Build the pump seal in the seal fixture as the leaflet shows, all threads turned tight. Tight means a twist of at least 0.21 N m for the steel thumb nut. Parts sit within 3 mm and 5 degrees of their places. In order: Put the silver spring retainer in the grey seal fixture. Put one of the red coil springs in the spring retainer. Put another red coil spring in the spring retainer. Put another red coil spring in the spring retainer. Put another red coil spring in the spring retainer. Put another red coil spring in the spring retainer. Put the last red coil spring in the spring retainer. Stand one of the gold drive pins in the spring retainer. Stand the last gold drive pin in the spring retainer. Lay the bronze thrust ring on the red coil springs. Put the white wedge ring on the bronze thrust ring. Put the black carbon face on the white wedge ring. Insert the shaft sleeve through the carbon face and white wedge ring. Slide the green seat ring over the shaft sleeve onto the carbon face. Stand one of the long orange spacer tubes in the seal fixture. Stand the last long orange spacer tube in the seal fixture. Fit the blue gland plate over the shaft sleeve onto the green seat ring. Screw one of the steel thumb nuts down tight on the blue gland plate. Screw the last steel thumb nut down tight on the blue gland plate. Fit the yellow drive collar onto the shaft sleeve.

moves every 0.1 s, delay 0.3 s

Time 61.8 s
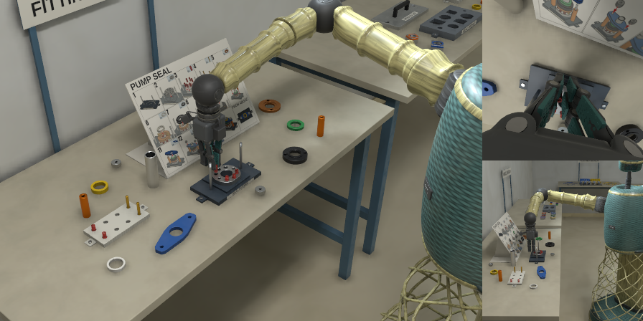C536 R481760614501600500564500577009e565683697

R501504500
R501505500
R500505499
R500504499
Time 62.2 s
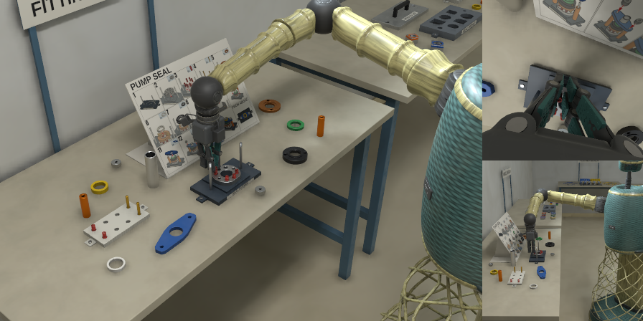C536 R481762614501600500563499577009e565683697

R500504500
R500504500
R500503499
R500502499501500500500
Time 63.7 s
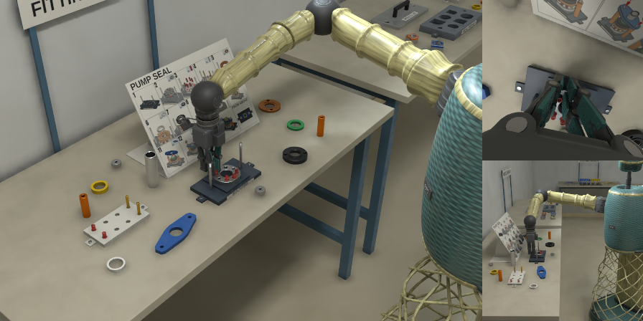C536 R481765614501600500563499577015e564684696

hold
R500494500
R500488499
R496480495500502500500
R489476489500506500500
R477478480500510500500
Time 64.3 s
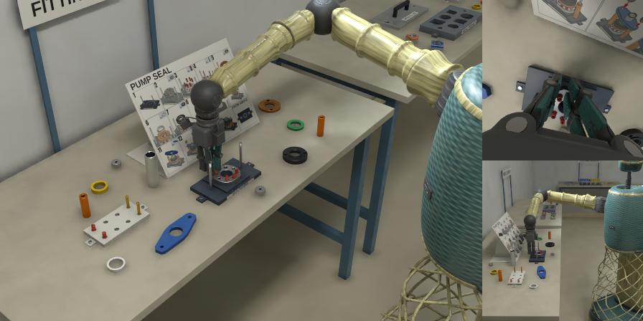C536 R481763614501600500563499577016e564683696

R469483471500514500500
R463490465500517500500
R461495463500518501500e465498462
R461499463501518501500e466501460
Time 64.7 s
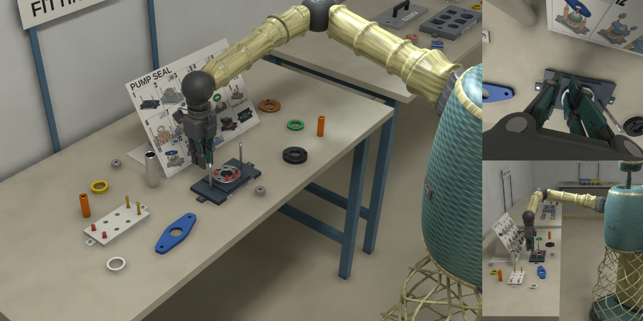C536 R472754606501600500574499567016e557678688

R461501464501518501500
R461503463500518501500
R461504464500518501500
R461505464500518501500
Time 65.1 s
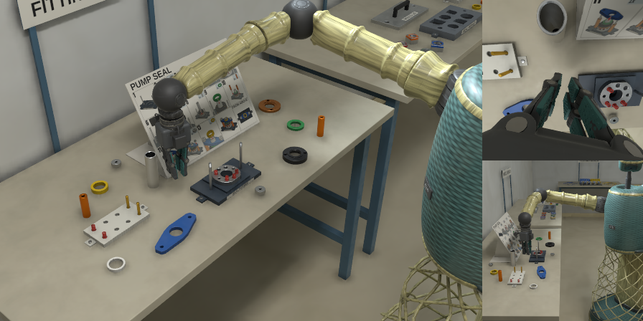C536 R457752592502600500588498547016e545678675

R461506464500518502500
R461507464500518502500
R462508465500518501500
R464509467500517501500
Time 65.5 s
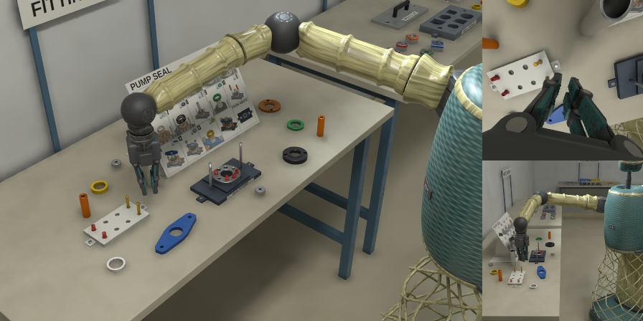C536 R440754576502600500598498522016e532679654

R467511470500515502500
R474512476500512502500
R481512483501509501500
R488511491501505501500
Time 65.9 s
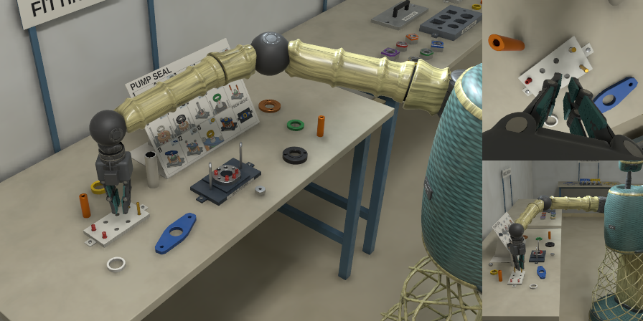C536 R424758561502600500600498495016e522683630

R494508496500502502500
R498505500
R500501501
R500500500500500500500
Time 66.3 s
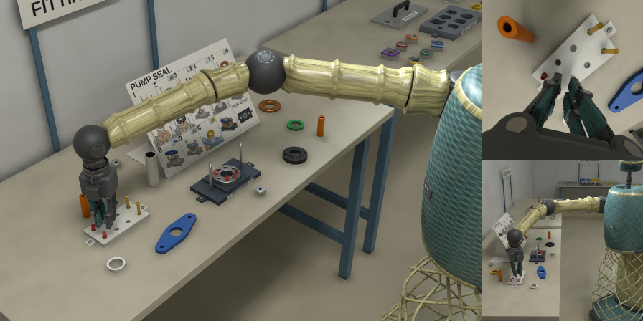C536 R416763554501600500599499484016e518689615

hold
hold
hold
hold
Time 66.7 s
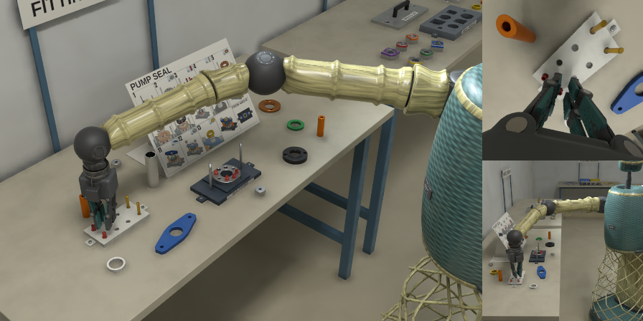C536 R416763554500600500599500484016e518690615

R501500500500500500506
hold
R500499500
hold
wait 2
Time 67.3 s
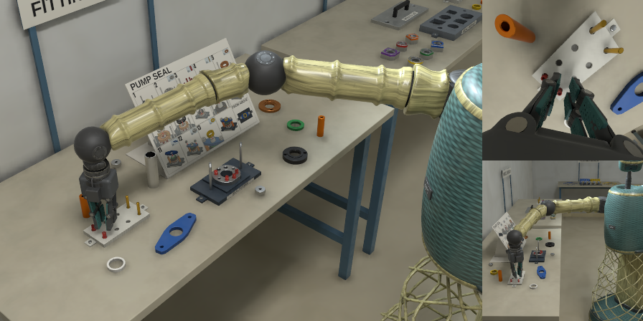C536 R416764554500600500599500484022e518690615

R500504500
R500509500
R500511499
R500510499501500500500
